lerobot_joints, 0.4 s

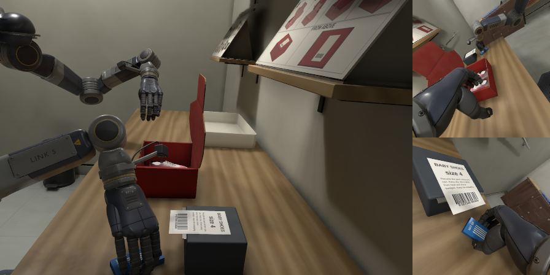R joints 42 43 -58 88 1 -99 69, 543 -321 818, 0 0 -100, 55 -83 0, 40, tips 16 19 124, 21 74 125, 4 74 125, -13 73 122, -27 71 109. L joints 52 64 -55 84 100 -94 -48, 480 196 962, -5 -19 -98, -23 96 -17, 69, tips 15 -5 124, 21 -89 126, 4 -89 125, -12 -89 122, -27 -88 110. Torso joints 517. Base. Camera 599 -745 1193, 11 95 -30, 99 -9 9
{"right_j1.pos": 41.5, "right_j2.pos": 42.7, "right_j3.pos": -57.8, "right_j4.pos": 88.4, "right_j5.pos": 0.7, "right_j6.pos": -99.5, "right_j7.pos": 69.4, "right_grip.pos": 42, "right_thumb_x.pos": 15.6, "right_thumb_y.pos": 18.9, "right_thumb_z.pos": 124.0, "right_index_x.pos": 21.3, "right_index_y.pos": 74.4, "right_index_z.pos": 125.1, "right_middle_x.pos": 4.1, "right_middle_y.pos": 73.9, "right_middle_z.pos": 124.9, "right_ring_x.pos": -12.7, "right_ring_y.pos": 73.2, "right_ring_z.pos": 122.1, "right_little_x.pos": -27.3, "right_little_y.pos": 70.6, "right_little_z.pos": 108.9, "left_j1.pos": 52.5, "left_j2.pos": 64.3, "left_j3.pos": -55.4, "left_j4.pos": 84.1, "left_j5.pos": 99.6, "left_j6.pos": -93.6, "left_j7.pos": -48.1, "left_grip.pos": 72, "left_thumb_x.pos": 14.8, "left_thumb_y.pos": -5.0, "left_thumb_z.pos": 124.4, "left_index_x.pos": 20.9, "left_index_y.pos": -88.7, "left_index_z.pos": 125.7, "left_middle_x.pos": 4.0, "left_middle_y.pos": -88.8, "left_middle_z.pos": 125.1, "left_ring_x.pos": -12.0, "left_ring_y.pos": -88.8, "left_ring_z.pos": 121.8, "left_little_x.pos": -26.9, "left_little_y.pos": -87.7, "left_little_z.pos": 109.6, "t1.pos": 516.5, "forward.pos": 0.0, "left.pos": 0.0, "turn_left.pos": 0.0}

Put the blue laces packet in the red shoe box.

{"right_j1.pos": 40.6, "right_j2.pos": 44.8, "right_j3.pos": -56.1, "right_j4.pos": 89.8, "right_j5.pos": 2.0, "right_j6.pos": -102.6, "right_j7.pos": 68.4, "right_grip.pos": 26, "right_thumb_x.pos": 14.6, "right_thumb_y.pos": 28.8, "right_thumb_z.pos": 122.0, "right_index_x.pos": 21.3, "right_index_y.pos": 68.2, "right_index_z.pos": 124.1, "right_middle_x.pos": 4.0, "right_middle_y.pos": 70.0, "right_middle_z.pos": 123.9, "right_ring_x.pos": -12.6, "right_ring_y.pos": 71.4, "right_ring_z.pos": 121.9, "right_little_x.pos": -27.3, "right_little_y.pos": 69.7, "right_little_z.pos": 108.9, "left_j1.pos": 52.5, "left_j2.pos": 64.3, "left_j3.pos": -55.4, "left_j4.pos": 84.1, "left_j5.pos": 99.6, "left_j6.pos": -93.6, "left_j7.pos": -48.1, "left_grip.pos": 72, "left_thumb_x.pos": 15.0, "left_thumb_y.pos": -5.5, "left_thumb_z.pos": 124.3, "left_index_x.pos": 21.0, "left_index_y.pos": -88.6, "left_index_z.pos": 125.7, "left_middle_x.pos": 4.0, "left_middle_y.pos": -89.6, "left_middle_z.pos": 124.9, "left_ring_x.pos": -12.0, "left_ring_y.pos": -89.0, "left_ring_z.pos": 121.7, "left_little_x.pos": -27.8, "left_little_y.pos": -91.4, "left_little_z.pos": 108.2, "t1.pos": 516.6, "forward.pos": 0.0, "left.pos": 0.0, "turn_left.pos": 0.0}
